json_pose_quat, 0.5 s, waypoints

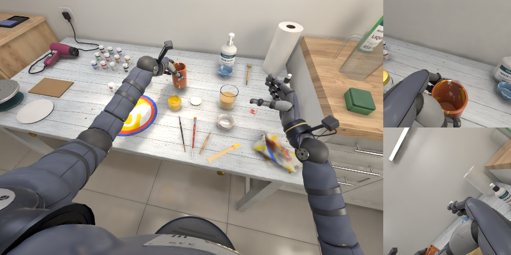R 558 -119 232, 43 90 7, 89 -43 12, 96, tips 15 -12 123, 21 106 124, 4 106 125, -13 107 122, -28 104 102. L 760 213 104, 39 -57 -72, -83 -56 0, 65, tips 15 -9 124, 21 -88 126, 4 -89 125, -13 -85 122, -27 -81 111. Camera 122 16 578, 57 12 -81, 21 -98 0
{"right": {"position": [0.558, -0.119, 0.232], "rotation": [0.352, -0.552, -0.400, -0.641], "gripper": 0.096, "thumb": [0.015, -0.012, 0.123], "index": [0.021, 0.106, 0.124], "middle": [0.004, 0.106, 0.125], "ring": [-0.013, 0.107, 0.122], "little": [-0.028, 0.104, 0.102]}, "left": {"position": [0.760, 0.213, 0.104], "rotation": [0.175, 0.819, -0.436, 0.330], "gripper": 0.065, "thumb": [0.015, -0.009, 0.124], "index": [0.021, -0.088, 0.126], "middle": [0.004, -0.089, 0.125], "ring": [-0.013, -0.085, 0.122], "little": [-0.027, -0.081, 0.111]}}

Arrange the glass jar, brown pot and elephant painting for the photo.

{"right": {"rotation": [0.352, -0.552, -0.400, -0.642]}, "left": {"position": [0.752, 0.230, 0.073], "rotation": [0.181, 0.812, -0.449, 0.327], "gripper": 0.050, "thumb": [0.016, -0.032, 0.122], "index": [0.021, -0.075, 0.125], "middle": [0.004, -0.079, 0.124], "ring": [-0.013, -0.083, 0.122], "little": [-0.028, -0.085, 0.110]}}
